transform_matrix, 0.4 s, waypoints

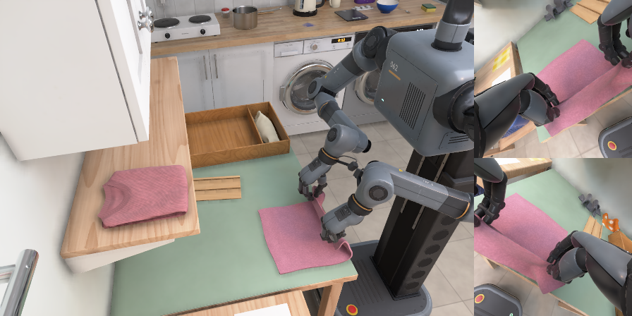R 339 -5 885, -17 3 -99, 99 1 -17, 0, tips 17 41 122, 25 59 124, 6 57 123, -14 43 56. L 334 160 886, -18 -4 -98, -98 -3 18, 2, tips 17 -39 123, 24 -57 124, 6 -57 123, -14 -43 56. Base. Camera 686 715 1699, -10 -76 -64, -98 17 -5
right matrix: -0.005 0.986 -0.168 0.339 1.000 0.010 0.029 -0.005 0.030 -0.168 -0.985 0.885; gripper: 0.000; thumb: 0.017 0.041 0.122; index: 0.025 0.059 0.124; middle: 0.006 0.057 0.123; ring: -0.014 0.043 0.056
left matrix: 0.035 -0.984 -0.175 0.334 -0.999 -0.028 -0.045 0.160 0.039 0.177 -0.983 0.886; gripper: 0.002; thumb: 0.017 -0.039 0.123; index: 0.024 -0.057 0.124; middle: 0.006 -0.057 0.123; ring: -0.014 -0.043 0.056
base: 0.000 0.000 0.000

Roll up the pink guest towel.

right matrix: -0.004 0.986 -0.168 0.328 1.000 0.009 0.028 -0.006 0.029 -0.168 -0.985 0.864; thumb: 0.018 0.054 0.117; index: 0.024 0.051 0.121; middle: 0.006 0.052 0.120; ring: -0.013 0.043 0.056
left matrix: 0.034 -0.984 -0.174 0.322 -0.999 -0.027 -0.046 0.160 0.041 0.175 -0.984 0.865; gripper: 0.000; thumb: 0.019 -0.054 0.116; index: 0.024 -0.050 0.121; middle: 0.006 -0.051 0.121; ring: -0.013 -0.043 0.056
